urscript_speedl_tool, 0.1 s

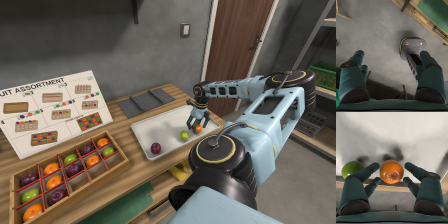R 154 521 544, 0 100 0, 80 0 60, 51, tips 19 -33 131, 19 34 131, -19 34 131, -19 -34 131. L -417 260 -302, 0 100 0, 46 0 89, 112, tips 19 66 131, 19 -66 131, -19 -66 131, -19 66 131. Base. Head -62 38. Camera 557, 0 61 79, 100 0 0

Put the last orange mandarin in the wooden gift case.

speedl(in_tool([0.000, 0.000, 0.000, 0.00, 0.00, 0.00]), a=5) # right
rq_move(152) # right
set_thumb([0.000, 0.052, 0.000]) # right
set_index([0.000, -0.053, 0.000]) # right
set_middle([0.000, -0.053, 0.000]) # right
set_ring([0.000, 0.053, 0.000]) # right
speedl(in_tool([0.000, 0.000, 0.000, 0.00, 0.00, 0.00]), a=5) # left
rq_move(0) # left
set_thumb([0.000, 0.000, 0.000]) # left
set_index([0.000, 0.000, 0.000]) # left
set_middle([0.000, 0.000, 0.000]) # left
set_ring([0.000, 0.000, 0.000]) # left
set_base([0.000, 0.000, 0.00])
set_head([0.00, 0.00])
